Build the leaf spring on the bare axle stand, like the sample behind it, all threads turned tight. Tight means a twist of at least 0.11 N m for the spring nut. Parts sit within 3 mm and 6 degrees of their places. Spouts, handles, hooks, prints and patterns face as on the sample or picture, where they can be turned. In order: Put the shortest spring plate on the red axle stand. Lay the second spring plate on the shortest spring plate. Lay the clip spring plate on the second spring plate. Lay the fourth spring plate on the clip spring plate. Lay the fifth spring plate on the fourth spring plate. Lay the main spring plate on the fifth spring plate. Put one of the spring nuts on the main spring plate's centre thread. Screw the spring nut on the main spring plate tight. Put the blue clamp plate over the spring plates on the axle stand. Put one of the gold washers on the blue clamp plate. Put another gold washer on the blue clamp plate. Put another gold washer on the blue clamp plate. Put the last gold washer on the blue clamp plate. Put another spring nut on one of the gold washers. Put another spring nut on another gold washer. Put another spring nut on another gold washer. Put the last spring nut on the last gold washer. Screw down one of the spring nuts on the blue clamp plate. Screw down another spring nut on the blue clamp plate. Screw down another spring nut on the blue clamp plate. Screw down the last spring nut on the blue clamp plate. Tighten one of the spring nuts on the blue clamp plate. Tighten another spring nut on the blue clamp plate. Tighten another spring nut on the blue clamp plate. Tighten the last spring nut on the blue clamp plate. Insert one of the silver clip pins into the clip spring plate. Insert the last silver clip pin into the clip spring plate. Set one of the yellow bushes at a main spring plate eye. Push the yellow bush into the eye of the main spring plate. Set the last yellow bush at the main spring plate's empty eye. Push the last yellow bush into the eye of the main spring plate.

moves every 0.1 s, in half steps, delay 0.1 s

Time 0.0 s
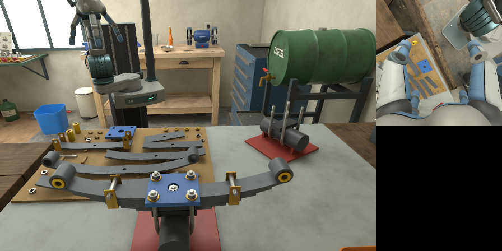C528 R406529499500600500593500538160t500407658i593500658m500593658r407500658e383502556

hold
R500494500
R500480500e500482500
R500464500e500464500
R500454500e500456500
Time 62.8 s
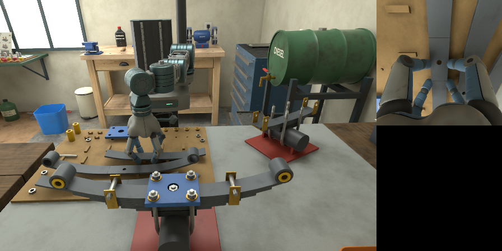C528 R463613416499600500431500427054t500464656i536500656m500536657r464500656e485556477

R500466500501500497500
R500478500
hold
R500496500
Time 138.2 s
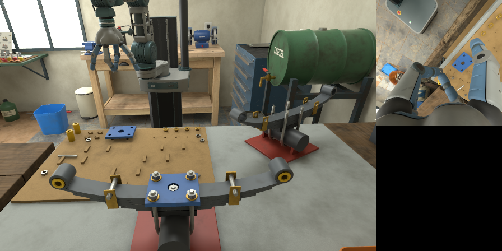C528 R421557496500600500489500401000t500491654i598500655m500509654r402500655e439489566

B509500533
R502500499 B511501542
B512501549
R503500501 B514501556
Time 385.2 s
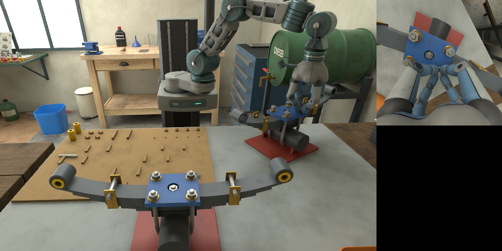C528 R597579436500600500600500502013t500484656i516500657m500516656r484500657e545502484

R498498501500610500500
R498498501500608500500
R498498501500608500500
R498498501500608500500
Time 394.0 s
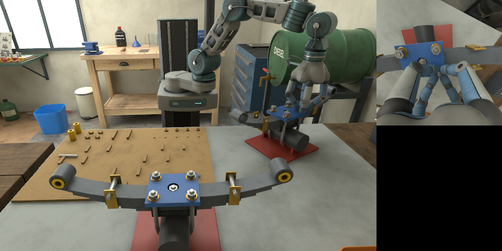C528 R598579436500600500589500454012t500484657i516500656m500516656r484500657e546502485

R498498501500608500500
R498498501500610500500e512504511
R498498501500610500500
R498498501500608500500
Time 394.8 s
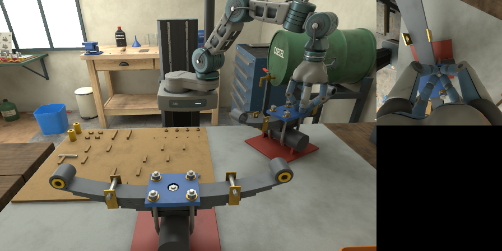C528 R597580435500600500450500413012t500484657i517500657m500515656r484500657e549503488

R498498501500610500500
R498498501500608500500
R500498500500608500500
R500498500500608500500m500489495r516500491
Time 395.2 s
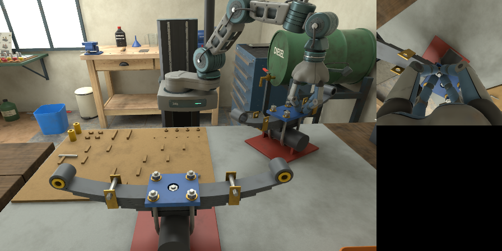C528 R597580435500600501403500476012t500484657i517500657m500515656r484500657e550504489

R500498500500608500500
R500498500500602500500e509508511
R500498500498564501500
R500498500498524501500
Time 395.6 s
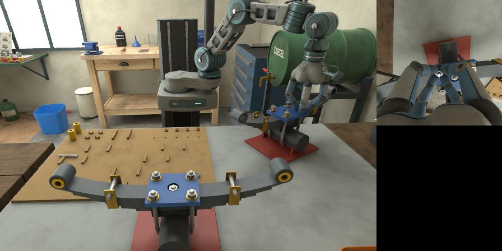C528 R597580436500600501413500549012t500484657i517500656m500515657r484500657e552506491

hold
Rt500506498i491500496m500494497r511500494
hold
hold
Rt500506497
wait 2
Rt500503499i496500498m500497498r506500497
R500498500500498500500t500500501i501500500m500499500r501500500
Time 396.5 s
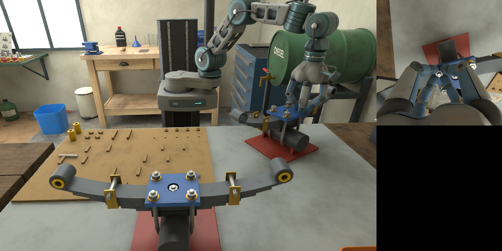C528 R597580436500600500415500552013t500484657i517500657m500516657r484500657e553506491

R500498500500492500500t500498500i502500500m500502500r498500500
R500498500500486500500t500496500i504500500m500504500r496500500
R500500500500470500500
R497500499500450500500i502500500
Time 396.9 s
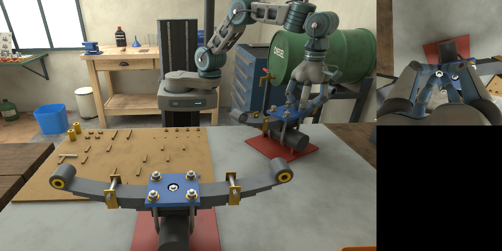C528 R598579436500600500409500542020t500480658i520500657m500519657r480500658e552506491

R498500501500424500500t500498500r498500500
R500500500500402500500i501500500m500501500
R500500500502394499500m500501501
R500500500502392499500
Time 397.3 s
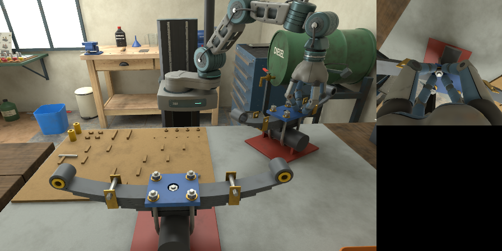C528 R597579435500600500401500486023t500478658i521500657m500521657r479500658e552505490

R498498501500392500500
R498498501500392500500m500501500
R500500500500394500500
R499500498500394500500
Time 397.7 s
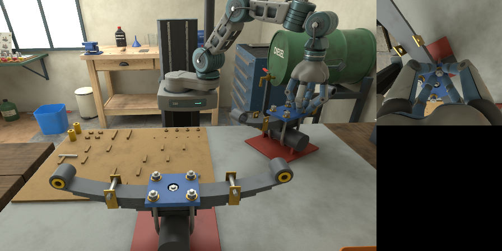C528 R597579436500600500441500419024t500478658i522500657m500522658r478500658e550503489

R500500500502392499500e495500496
R500498500502392499500
R500500500500392500500
R500500500500392500500
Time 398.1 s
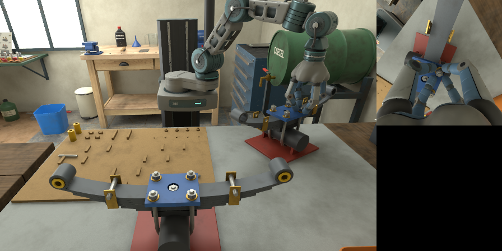C528 R597579436500600500516500401025t500478658i522500657m500522658r478500658e549503487

R500500500500394500500
R500498500500394500500
R498498501500392500500
R497500499500392500500
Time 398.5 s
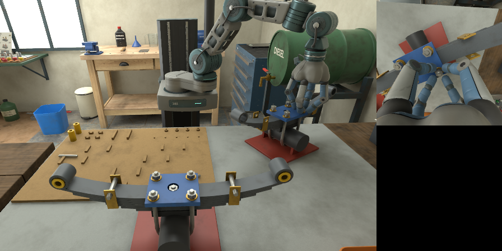C528 R597579436500600500582500443025t500478658i522500657m500522658r478500658e547502486

R500500500500392500500
R500500500500392500500
R500500500500392500500
R500500500500394500500
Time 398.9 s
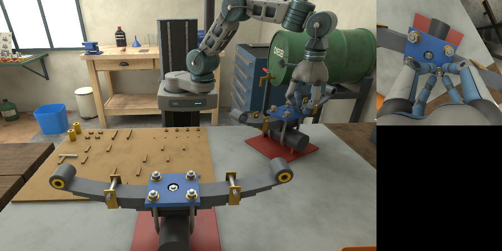C528 R597579436500600500596500529025t500478658i522500657m500522658r478500658e544502483

R500500500500394500500
R500498500500392500500
R498498501500392500500
R498500501500392500500
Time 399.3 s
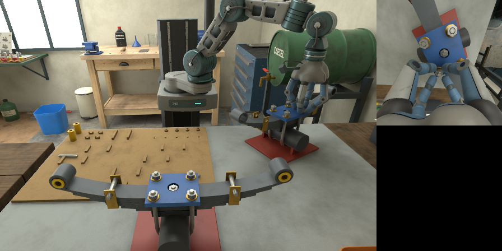C528 R597579436500600500555500584025t500478658i522500657m500522658r478500658e543503481

R500500500500392500500e497502495
R500500500500394500500
R500498500500394500500
R499498498502400499500
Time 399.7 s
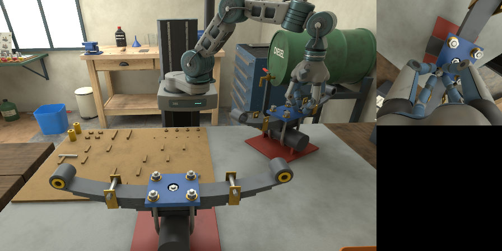C528 R597579436500600500469500595025t500478658i522500657m500522658r478500658e541503480

R499500498502436499500
hold
R501500502499496498500
hold
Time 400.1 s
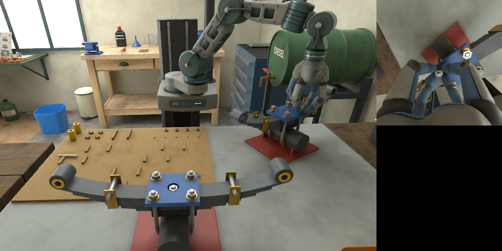C528 R597579436500600501443500582025t500478658i522500657m500522658r478500658e541504479

hold
hold
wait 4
R500500500500504500500t500505500i496500501m500495500r505500500
R500500500500510500500
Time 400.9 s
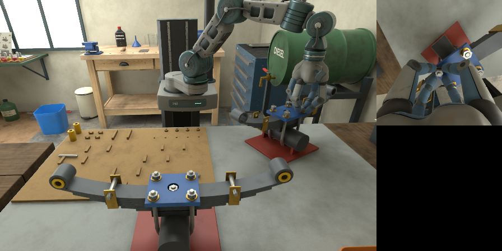C528 R597579436500600500444500583025t500478658i522500657m500522658r478500658e540504479

R500500500500526500500t500505500i496500500m500495500r505500500
R498500501500544500500t500505500i495500500m500495500r505500500
R498500501501570502500t500503499i496500498m500496498r504500498
R498500501501594502500t500506496i491500495m500491495r509500495
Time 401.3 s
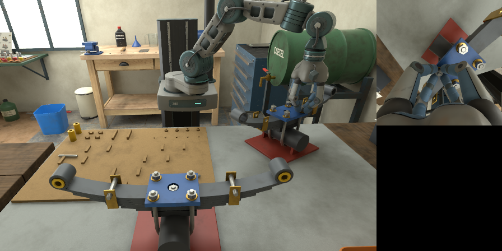C528 R597579436501600500466500594016t500483658i517500658m500517658r483500658e540503479

R500502500500606500500t500510494i486500492m500486492r515500491
R498500501500610500500t500510494
R498500501500610500500r513500493
R498500501501610502500i488500494
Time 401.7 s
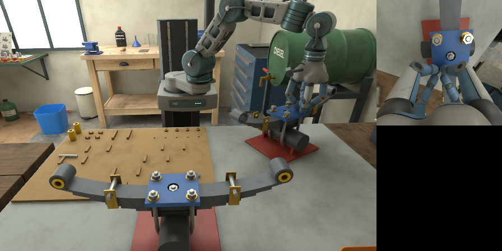C528 R597579436500600500542500591013t500484657i516500656m500516657r484500657e542503481

R498498501501608502500e514498515
R498500501500608500500
R498500501500610500500
R498500501500610500500
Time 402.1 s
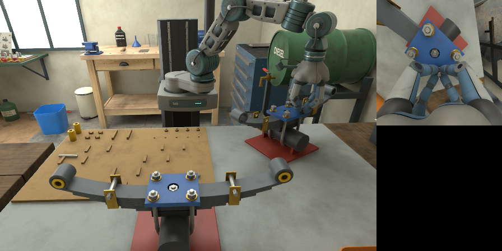C528 R597579436500600500595500532013t500484657i516500656m500516657r484500657e544502483

R500500500501608502500
R498500501501608502500
R498500501500610500500
R498500501500610500500
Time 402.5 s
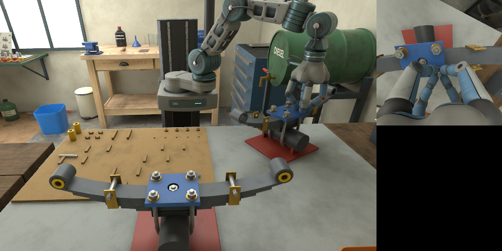C528 R597579436500600500589500454013t500484656i516500657m500516657r484500657e546502485

R498500501500608500500
R500500500500608500500
R498498501500610500500
R498500501500610500500
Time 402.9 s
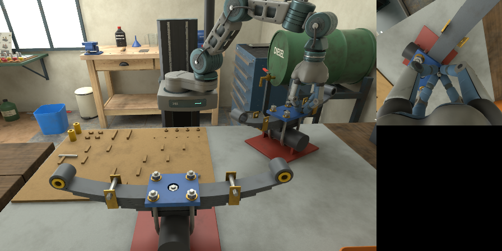C528 R597580436500600500527500404013t500484656i516500657m500516657r484500657e547502486

R500500500500608500500
R500498500500608500500
R498500501500610500500e512506511
R498500501500610500500
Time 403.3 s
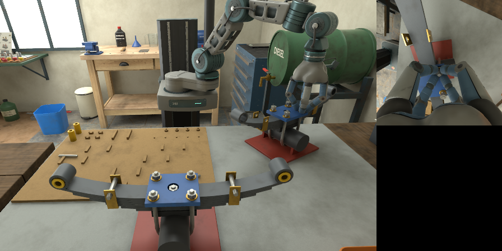C528 R597580436500600500441500420013t500484656i516500657m500516657r484500657e550503489

R500500500500608500500
R500500500500608500500
R500500500500610500500
R498500501500610500500
